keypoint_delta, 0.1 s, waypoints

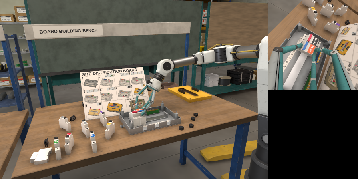R 15 428 943, -53 82 -21, -35 1 94, 29, tips 0 -49 200, 7 5 199, -3 3 200. Base. Camera 497, -1 30 95, 100 3 0

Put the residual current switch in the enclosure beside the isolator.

R501497497493500515504499485t500512499i492494497m503482495 B500500500
